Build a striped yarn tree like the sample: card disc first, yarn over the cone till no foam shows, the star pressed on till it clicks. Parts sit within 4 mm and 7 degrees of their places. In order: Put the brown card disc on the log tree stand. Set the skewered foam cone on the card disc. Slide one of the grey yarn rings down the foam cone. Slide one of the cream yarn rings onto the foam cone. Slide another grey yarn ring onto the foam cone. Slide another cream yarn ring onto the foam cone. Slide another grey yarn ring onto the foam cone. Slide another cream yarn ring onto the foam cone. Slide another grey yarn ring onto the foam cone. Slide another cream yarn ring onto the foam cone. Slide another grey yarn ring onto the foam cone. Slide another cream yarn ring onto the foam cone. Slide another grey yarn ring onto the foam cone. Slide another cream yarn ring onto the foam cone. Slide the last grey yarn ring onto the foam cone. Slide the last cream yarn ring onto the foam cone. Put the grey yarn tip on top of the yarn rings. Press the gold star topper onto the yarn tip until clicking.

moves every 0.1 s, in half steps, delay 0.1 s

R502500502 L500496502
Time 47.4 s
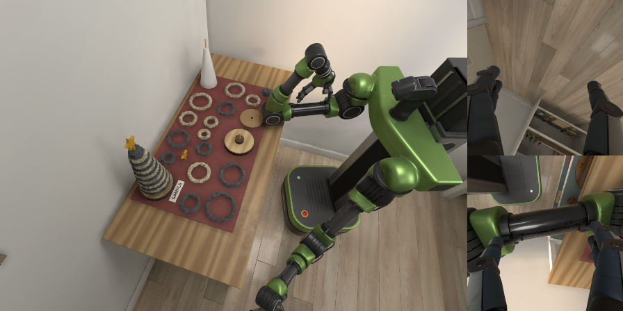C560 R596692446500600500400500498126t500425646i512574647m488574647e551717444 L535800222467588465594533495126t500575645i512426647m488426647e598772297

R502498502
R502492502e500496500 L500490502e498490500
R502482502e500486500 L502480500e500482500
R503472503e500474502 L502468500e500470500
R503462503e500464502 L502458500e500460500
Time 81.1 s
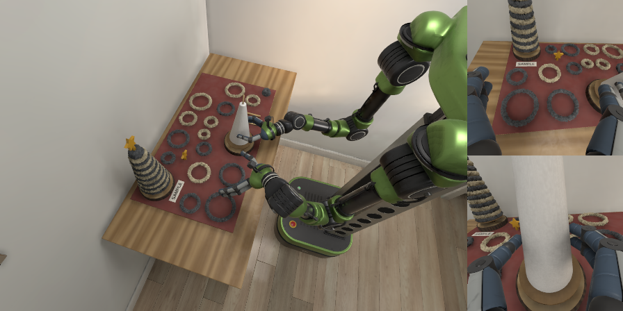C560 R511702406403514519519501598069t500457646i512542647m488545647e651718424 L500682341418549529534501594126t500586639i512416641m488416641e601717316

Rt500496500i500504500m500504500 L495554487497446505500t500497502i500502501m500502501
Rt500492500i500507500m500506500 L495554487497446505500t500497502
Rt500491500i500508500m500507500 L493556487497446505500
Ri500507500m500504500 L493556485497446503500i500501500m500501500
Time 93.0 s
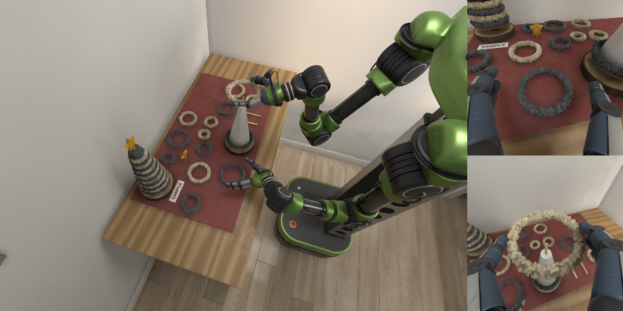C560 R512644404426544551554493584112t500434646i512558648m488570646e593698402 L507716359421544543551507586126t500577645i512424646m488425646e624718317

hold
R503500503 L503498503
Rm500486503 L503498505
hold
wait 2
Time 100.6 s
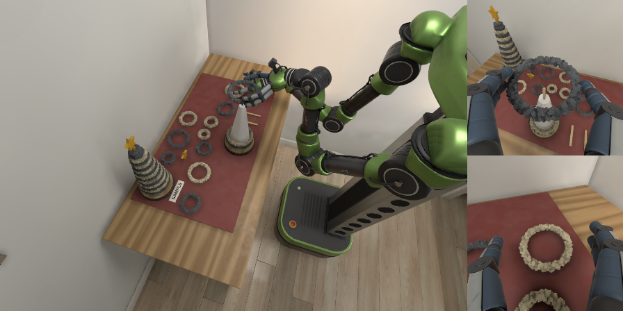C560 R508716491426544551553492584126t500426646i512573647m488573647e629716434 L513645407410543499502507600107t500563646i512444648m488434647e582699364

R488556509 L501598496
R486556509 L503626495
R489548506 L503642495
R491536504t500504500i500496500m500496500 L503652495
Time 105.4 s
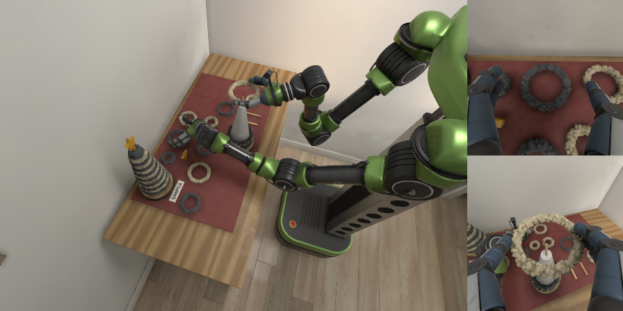C560 R511644404426544551554492584099t500441645i512551647m488563646e593698402 L440715408425562523534507594125t500572645i512430647m488430646e555690344

hold
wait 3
R504498501 L503498503
R505500503
L503498505
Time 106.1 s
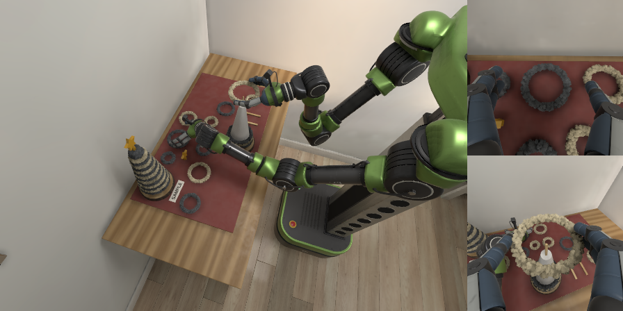C560 R511644404426544551554492584099t500441645i512551647m488563646e593698402 L440715408425562523534507594125t500572645i512430647m488430646e555690345

hold
hold
hold
hold
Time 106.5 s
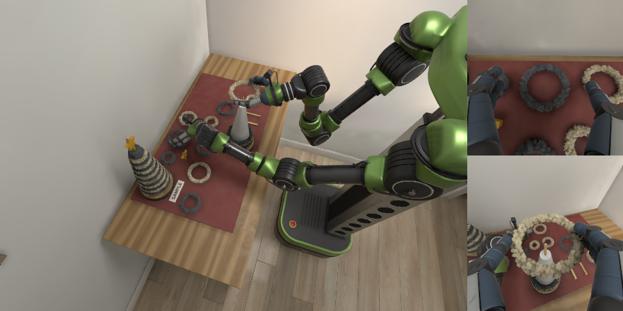C560 R511645404426544551554492584099t500441645i512551647m488563646e593698402 L440715409425562523534507594125t500572645i512430647m488430646e555690345

R500524498 L498518500
R498552498 L493538504500500502500
R498590498 L489554504
R500616500 L487556507
R502634500 L489548506
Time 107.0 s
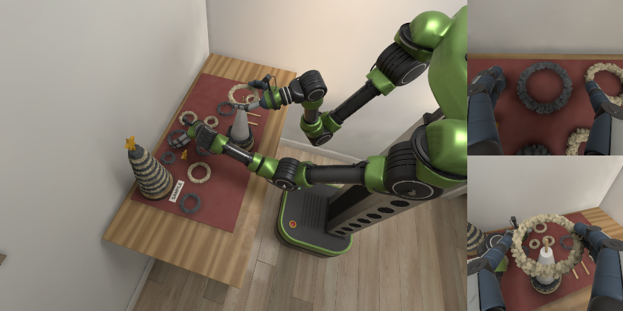C560 R511653404426544551554492584099t500441645i512551647m488563646e601704406 L438721409424561523534507594125t500572645i512430647m488430646e554689345

R504642501 L493536504t500495500i500503499m500505500
R504646501 L497522503t500487500i500511499m500512500
R504646501 L498512500t500487500i500511500m500512500
R502642502 L500506500t500489500i500512500m500511500
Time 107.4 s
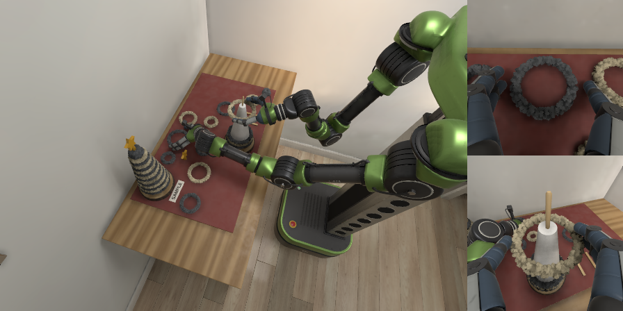C560 R511675404426544551554492584099t500441645i512551647m488563646e618713412 L437727410424561523534507594109t500563645i512437647m488438647e552688346

R502634500 Lt500499501i500500501m500501501
R502618500 Lt500496502i500501501m500505502
R504600499 L502496500t500493502i500502501m500508502
R504576499 L506468501
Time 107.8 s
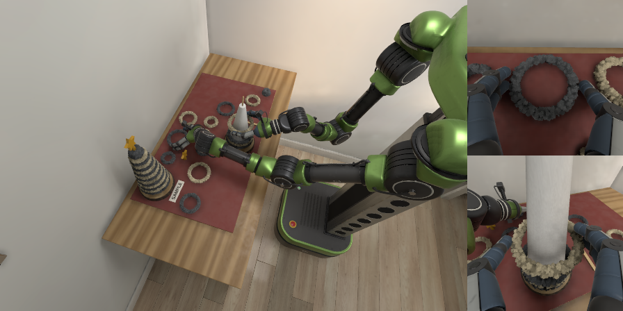C560 R511695404426544551554492584099t500441645i512551647m488563646e630717417 L436727410424561523534507594104t500560646i512441647m488438647e552688346

R502554500t500506501m500489502 L513436501t500492501i500504500m500510501
R502532500t500502500m500496501 L528398504i500503500m500511501
R502518500t500499500i500501500m500501500 L544374505500498502500t500492501i500503500
Rt500498500i500503500m500502500 L561362507m500512501
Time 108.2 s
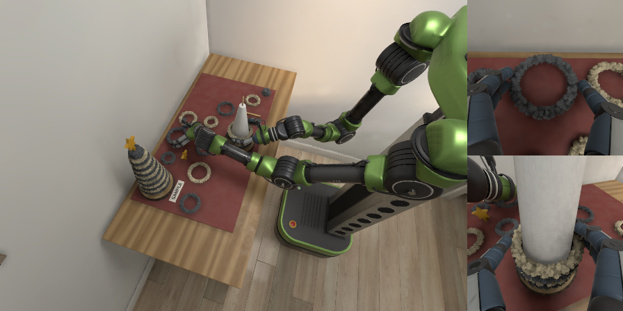C560 R511704404426544551554492584100t500440645i512551647m488563646e634717418 L438718410424561523534507594100t500559646i512446648m488439647e554690346

Rt500497500i500504500m500503500 L571358507500496502500t500491500i500502500
R504500499t500496500i500505500m500504500 L579360508500496502500
R508496498t500489500i500516500m500511499 L581362505501494504500
R525478495500496500500t500488500i500518500 L584364502
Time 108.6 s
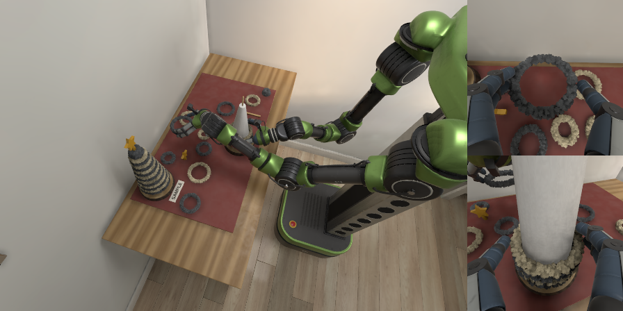C560 R511704404426544551554492584108t500436645i512555648m488568646e634717418 L449697412423560522532507594098t500558645i512448648m488438646e559693347

R546458494500488500500i500515499m500504500 L586362500501494504500
R572446509500476498500i500507499m500499501 L587362496
R587446534500464498500 L591364495501496504500
R592452568500454498500 L592368492501496504500
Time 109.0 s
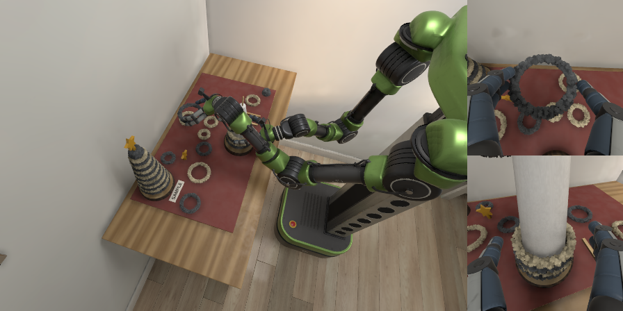C560 R518699404423544546547492588126t500425645i512573647m488574646e640718421 L462676412422559520530507595098t500558645i512448648m488438646e560693350

R586460594500452500500t500505500i500497499m500494500 L596372492501496504500
R564472617500460500500t500506500i500496499m500494500 L602376490501494504500
R541484632500470500500i500496499m500495500 L608382489501494504500
R507498640500484500500t500505500i500495500m500496500 L616392489501494506500
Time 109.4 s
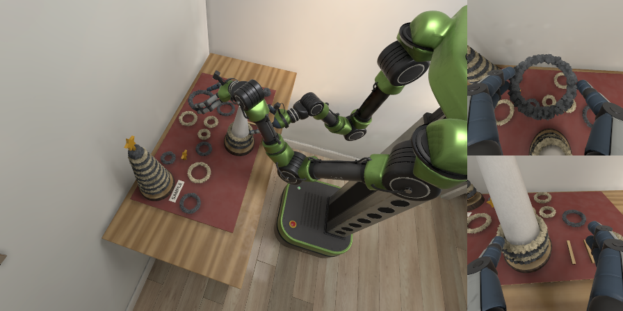C560 R529694418415545527526492596122t500430645i512569647m488568646e651718423 L476656411420557519527507596098t500558645i512448648m488438646e561691355

R479512640500496502500t500504501i500497501m500496501 L624406488501496506500t500493501m500514502
R450528631500508502500t500502500i500498500m500498500 L636434485502496508500
R430542619500516502500t500503501i500497501m500497501 L642462484502496510500
R411554599502522500500t500499500i500501500m500501500 L630494484500496510500
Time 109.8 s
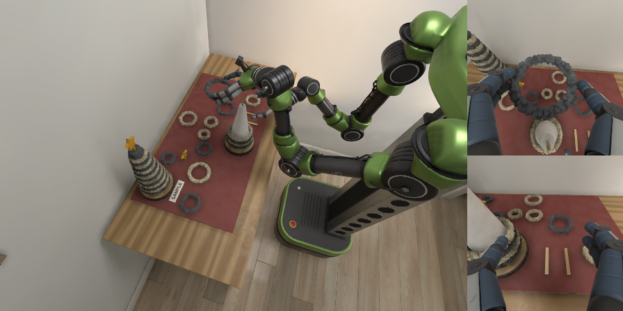C560 R525696439414545524523492597114t500434646i512565647m488565647e645718424 L495642409417554517525507597098t500558645i512448648m488438646e565691361

R396564580502524500500t500499500i500500499m500501500 L607516485500496508500
R388572561502526500500t500499499i500500499 L569520487
R385576547502526502500 L537516492
R395572537502522502500
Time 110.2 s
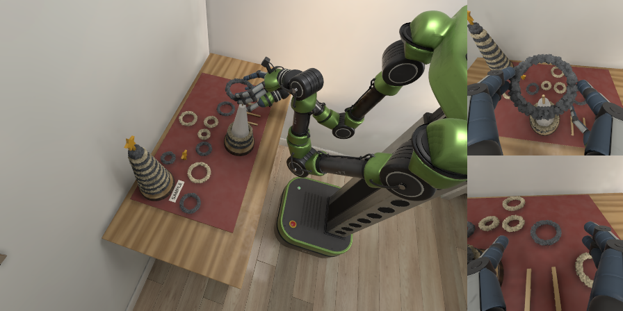C560 R510706453417545535534491593114t500434646i512565646m488565647e635717427 L511644407415550516523508597098t500558645i512448648m488438646e574696361

R414560527502518502500
R444540516
L503498497
hold
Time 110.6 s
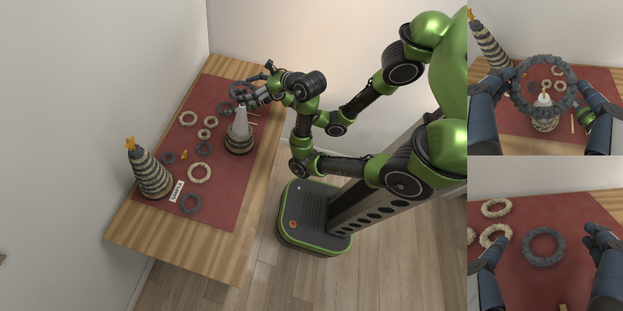C560 R497715457421544542543491590114t500434645i512565646m488565647e628716429 L512645407415550516523508597098t500558645i512448648m488438646e575697361

R497500497500502500500
hold
hold
hold
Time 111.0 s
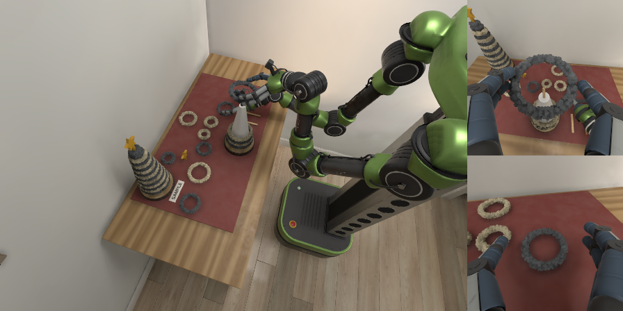C560 R496715457421544543544491589114t500434645i512565646m488565647e628716429 L512644407415550516523508597098t500558645i512448648m488438646e574697361

hold
hold
hold
R501498496 L501498496
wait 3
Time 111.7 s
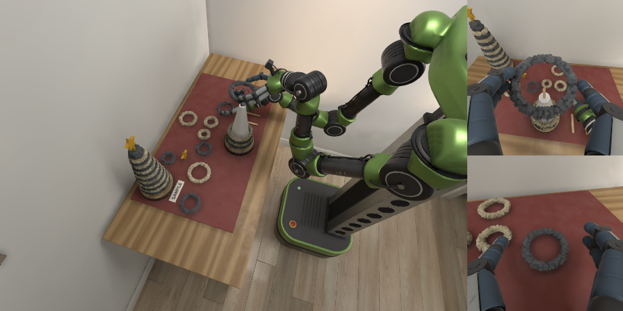C560 R496715457421544543544491589114t500434645i512565646m488565647e627716428 L512644407415550516523508597098t500558645i512448648m488438646e574697361

hold
L504522499500500498500
R502498500 L506550501499500496500
L506584501499500494500
L504610499498500492500
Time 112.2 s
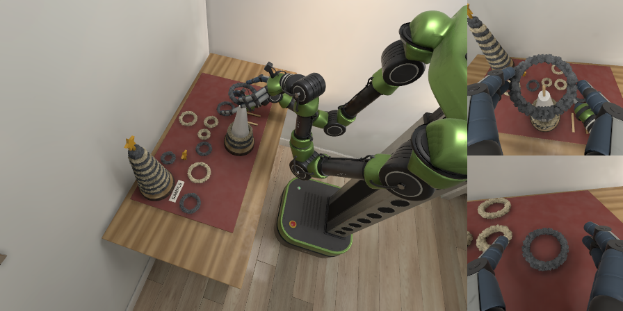C560 R496715457421544543544491589114t500434645i512565646m488565647e628716428 L512650407416551515523508597098t500558645i512448648m488438646e577700358

L502626498498500490500
L502634498498500490500
L502636498498500490500
L502638498498500490500
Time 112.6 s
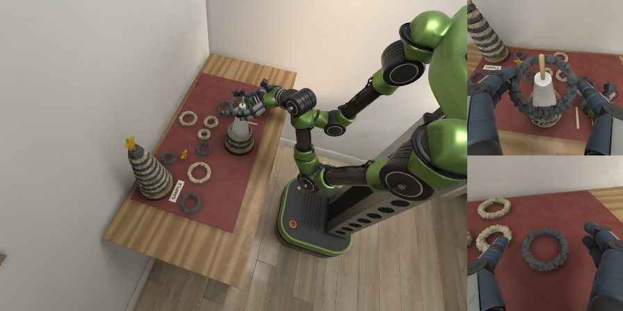C560 R496715457421544543544491589114t500434645i512565646m488565647e627716428 L512670407418556515523508597098t500558645i512448648m488438646e587709347

L500632498498500490500
L500624498498500490500
L502608498
L502590498
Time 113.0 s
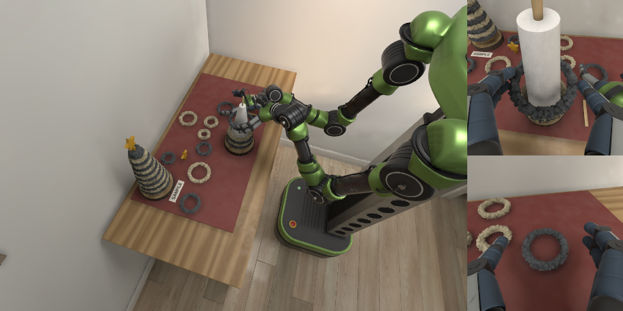C560 R496715457421544543544491589114t500434645i512565646m488565647e627716428 L512690407421560514523508597098t500558645i512448648m488438646e596714338

L502568500500500498500
L502548500t500494501m500511502
L502530500t500498500m500504501
Lt500501500i500499500m500499500
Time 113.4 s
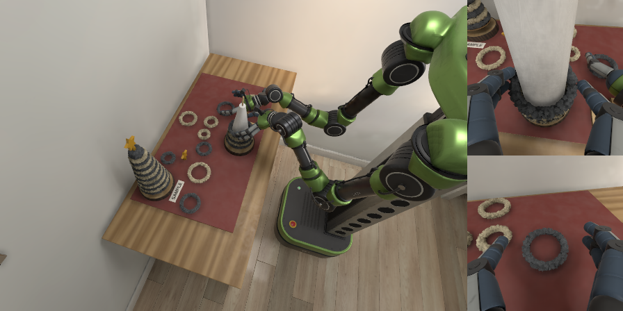C560 R496715457421544543544491589114t500434645i512565646m488565647e627716428 L512699407422561514523508597099t500559645i512448648m488438646e600716334

Lt500502500i500497500m500498500
L502502500t500503500i500496500m500497500
Lt500504500i500495500m500496500
Lt500512500i500485500m500490500
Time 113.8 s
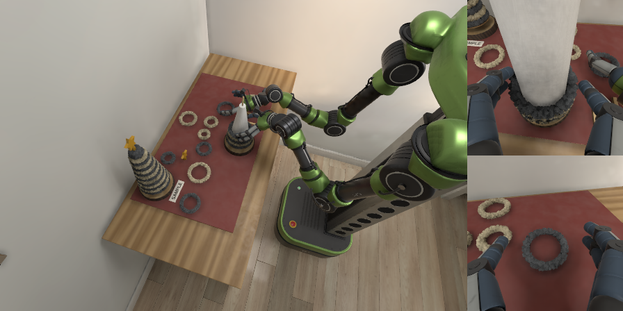C560 R496715457421544543544491589114t500434645i512565646m488565647e627716428 L512700407422561514523508597106t500562645i512444648m488434646e600716333

Li500486499m500493500
Lt500507500i500489499m500498500
hold
L502498498
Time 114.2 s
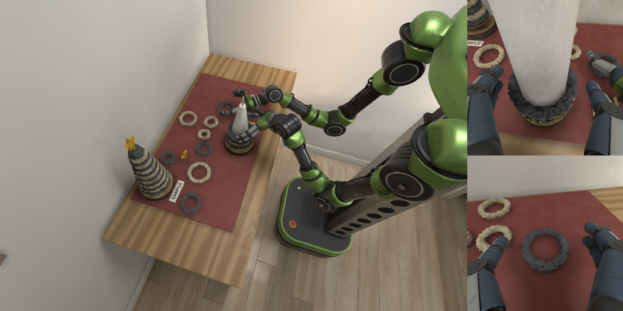C560 R496715457421544543544491589114t500434645i512565646m488565647e627716428 L512700407422561514523508597126t500572645i512430647m488429646e600716333

L503494497
L511472496
L517444494
L511408496
L499382494500498498500
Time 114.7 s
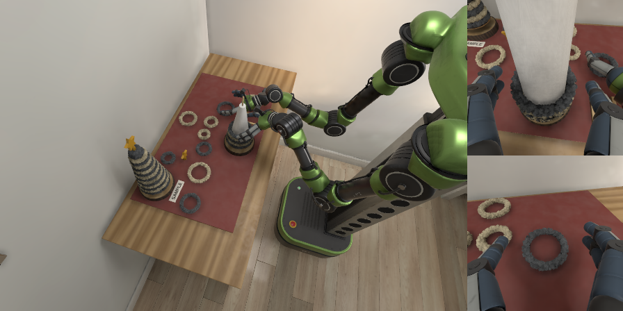C560 R496715457421544543544491589114t500434645i512565646m488565647e627716428 L513696407422561514524508597126t500572645i512429647m488429646e599715335

L482366494
L468360493500496498500t500497500i500503499m500503500
L455358489t500496501i500502500m500503501
L446360487500496500500t500497500i500502500m500502500
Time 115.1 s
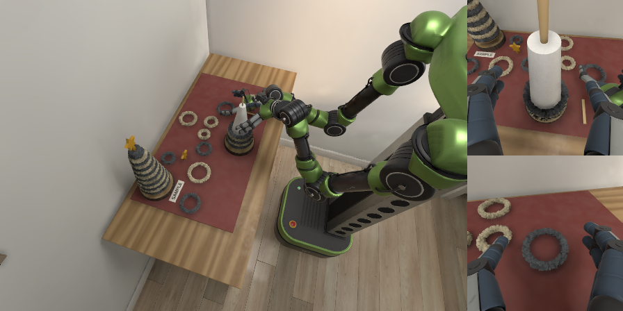C560 R496715457421544543544491589114t500434645i512565646m488565647e627716428 L510676406422561513523508597122t500571645i512431647m488431646e585708347

L434368477500496500500t500499500m500501500
L422382470
L408414452500498502500
L397450438501498504500
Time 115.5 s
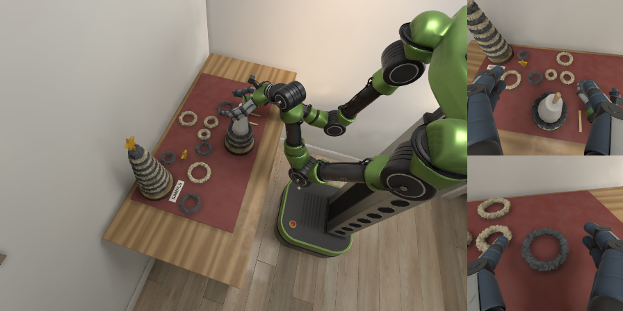C560 R496715457421544543544491589114t500434645i512565646m488565647e628716428 L500657403422562512521508597119t500569646i512432647m488432647e568696355

L398500426501500506500
L405544420502500508500
L421580419502502508500
L434602422502502510500
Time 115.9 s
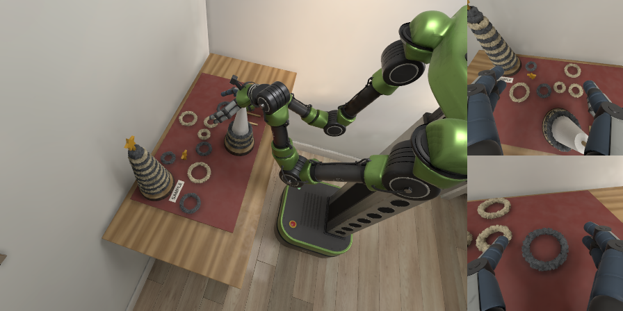C560 R496715457421544543544491589114t500434645i512565646m488565647e628716428 L484656392421560512521508597119t500569646i512432647m488432647e563697346

L450616427502502510500
L461626433503502512500
L470630437503502512500
L476634438503502514500
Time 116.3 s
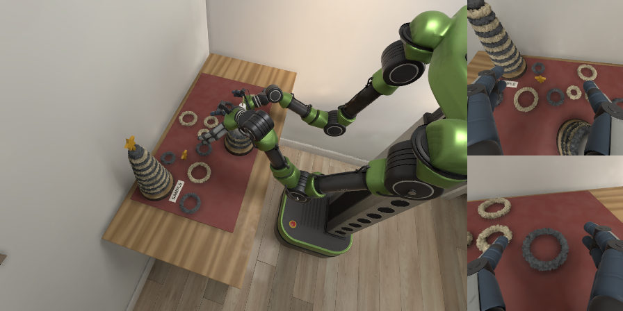C560 R496715457421544543544491589114t500434645i512565646m488565647e628716428 L476674381418555513521509597119t500569646i512432647m488432647e573707334

L481636441503502514500
L483636440503502514500
L485636442503502512500
L486632444503502512500
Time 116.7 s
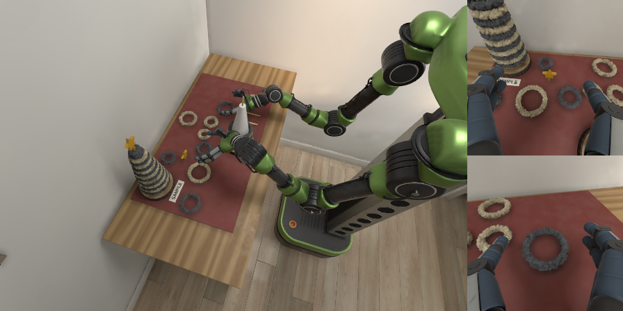C560 R496715457421544543544491589114t500434645i512565646m488565647e628716428 L472695372414549515522509597119t500569646i512432647m488432647e587714326

L488618452502502510500
R502498500 L489596459502502508500
L492562471501500506500
hold
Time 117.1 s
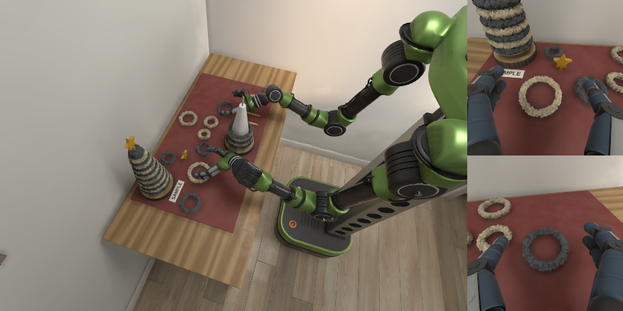C560 R496715457421544543544491589114t500434645i512565646m488565647e627716428 L470712365412545517523509597119t500569646i512432647m488432647e595716322

hold
hold
hold
hold
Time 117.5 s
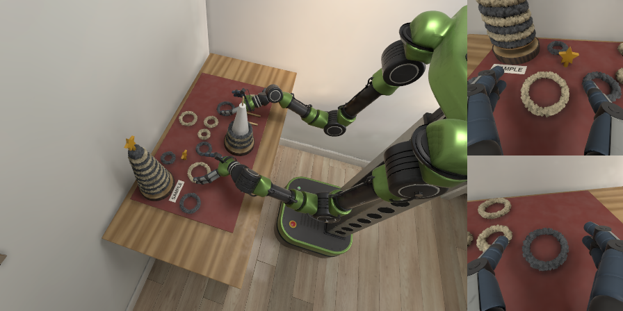C560 R496715457421544543544491589114t500434645i512565646m488565647e627716428 L470715364412544516522509597119t500569646i512432647m488432647e596716321

hold
hold
L502498502
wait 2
L495520503
L489542504
L485558505
L484558503
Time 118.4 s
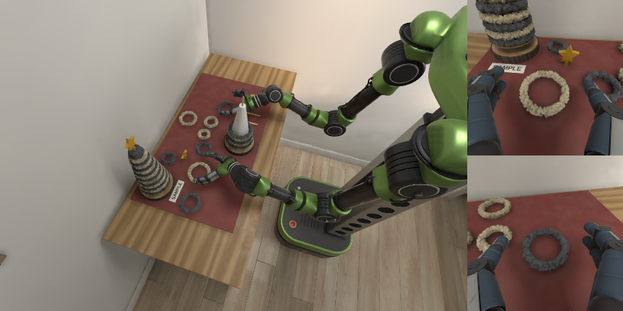C560 R496715457421544543544491589114t500434645i512565646m488565647e628716428 L468719364412544517522509597119t500569646i512432647m488432647e595716322

L488548503
L492538502t500496500i500504500m500504500
L494524501t500488500i500512500m500512500
L498514500m500512500
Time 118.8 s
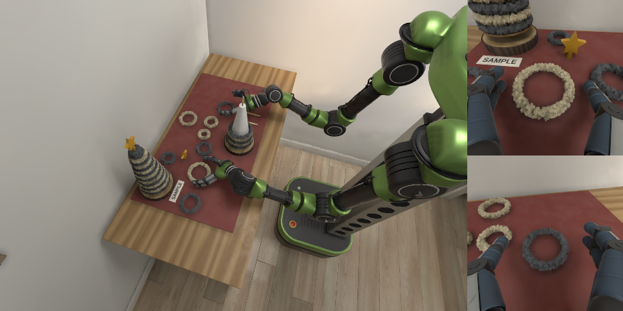C560 R496715457421544543544491589114t500434645i512565646m488565647e628716428 L466726365412544516522509597115t500566646i512434647m488435647e595716322

Lt500489500i500511500m500512500
Lt500501500i500499500m500500501
Lt500498501i500499500m500503501
L502496500t500494502i500501501m500507502
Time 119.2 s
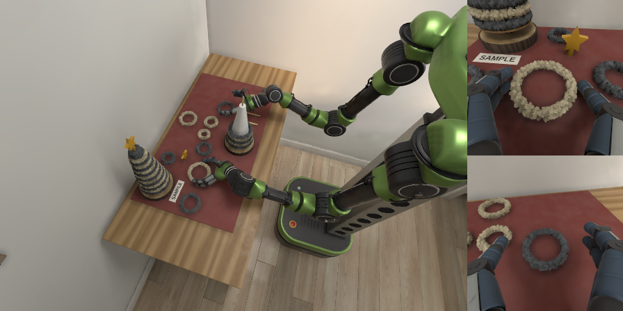C560 R496715457421544543544491589114t500434645i512565646m488565647e628716428 L466727365412544516522509597101t500560646i512443647m488440647e595716322

L502472502t500492501
L505442505t500491501i500505501m500509501
L513404514500498500500t500493500m500510501
L523380522500496500500i500503500m500511501
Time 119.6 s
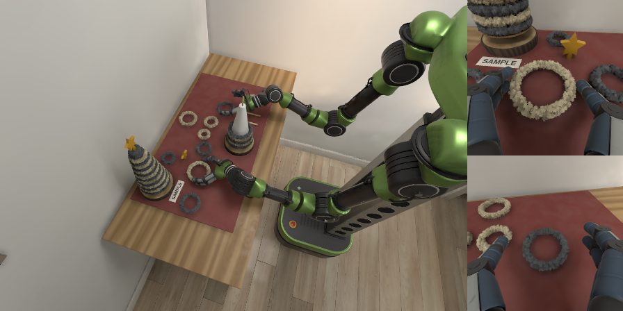C560 R496715457421544543544491589114t500434645i512565646m488565647e628716428 L466723365412544516522509597097t500557646i512446648m488440647e595716322

L531366532500494500500i500502500m500512501
L537360539500492500500t500493501i500502500m500513501
L540360543500492498500t500492501i500502500
L542360544500492498500
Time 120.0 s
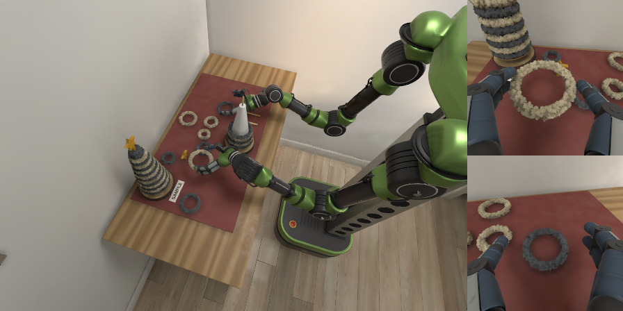C560 R496715457421544543544491589114t500434645i512565646m488565647e628716428 L471701371411544513519509598095t500557646i512449648m488441647e591715325

L542360544500492498500
L544360544500492498500
L544360544502490500500
L544360544502490500500
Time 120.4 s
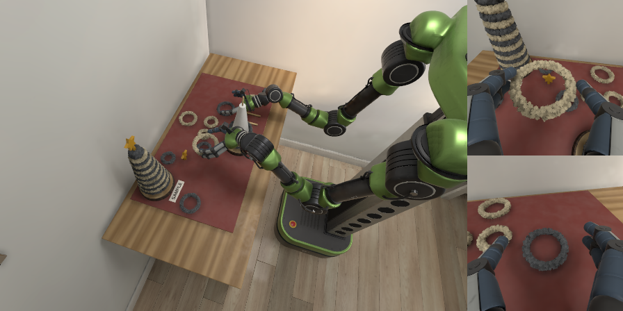C560 R496715457421544543544491589114t500434645i512565646m488565647e628716428 L477680378411545509515509598095t500557646i512450648m488441647e583711331

L547364545500490500500
L551366548500492498500
L560372552500492498500
L570378559500492500500
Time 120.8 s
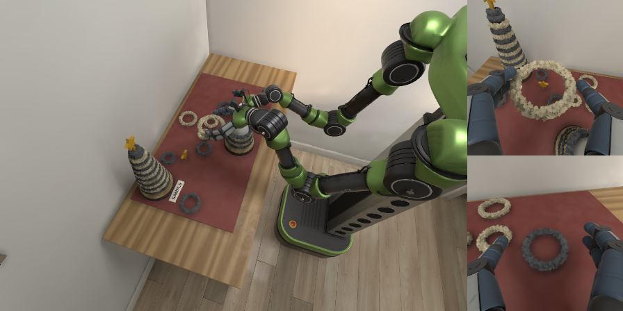C560 R496715457421544543544491589114t500434645i512565646m488565647e628716428 L483662384411546506511509599095t500557646i512450648m488441647e575707339

L581392564500492500500
L591408572500492502500
L601434579500492502500
L605462582501492504500
